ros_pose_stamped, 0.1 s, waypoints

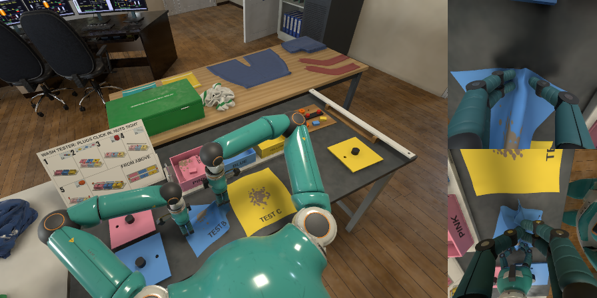R 350 -50 143, -1 1 -100, -100 0 1, 0, tips 0 -4 142, 12 5 144, -12 4 144. L 376 98 17, 0 0 -100, 100 4 0, 21, tips 0 19 145, 12 -19 146, -12 -19 146. Base. Camera -85 67 850, 66 -24 -71, -42 -90 -9
right_pose: {position: {x: 0.3497, y: -0.0503, z: 0.1428}, orientation: {x: 0.708, y: -0.706, z: -0.005, w: 0.001}}
right_gripper: {position: 0.0000}
right_thumb: {thumb_x: 0.0000, thumb_y: -0.0040, thumb_z: 0.1424}
right_index: {index_x: 0.0115, index_y: 0.0053, index_z: 0.1443}
right_middle: {middle_x: -0.0115, middle_y: 0.0039, middle_z: 0.1442}
left_pose: {position: {x: 0.3763, y: 0.0978, z: 0.0171}, orientation: {x: 0.692, y: 0.722, z: -0.002, w: 0.000}}
left_gripper: {position: 0.0210}
left_thumb: {thumb_x: 0.0000, thumb_y: 0.0191, thumb_z: 0.1450}
left_index: {index_x: 0.0115, index_y: -0.0189, index_z: 0.1462}
left_middle: {middle_x: -0.0115, middle_y: -0.0191, middle_z: 0.1465}
base: {forward: 0.0000, left: 0.0000, turn_left: 0.000}

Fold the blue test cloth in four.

right_pose: {position: {x: 0.3499, y: -0.0501, z: 0.1434}, orientation: {x: 0.705, y: -0.709, z: -0.005, w: 0.002}}
right_thumb: {thumb_x: 0.0000, thumb_y: 0.0231, thumb_z: 0.1228}
right_index: {index_x: 0.0115, index_y: -0.0175, index_z: 0.1315}
right_middle: {middle_x: -0.0115, middle_y: -0.0184, middle_z: 0.1306}
left_pose: {position: {x: 0.3763, y: 0.0983, z: 0.0139}, orientation: {x: 0.691, y: 0.723, z: -0.001, w: 0.001}}
left_gripper: {position: 0.0033}
left_thumb: {thumb_x: 0.0000, thumb_y: 0.0063, thumb_z: 0.1401}
left_index: {index_x: 0.0115, index_y: -0.0089, index_z: 0.1428}
left_middle: {middle_x: -0.0115, middle_y: -0.0090, middle_z: 0.1430}
base: {forward: 0.0000, left: 0.0001, turn_left: 0.000}
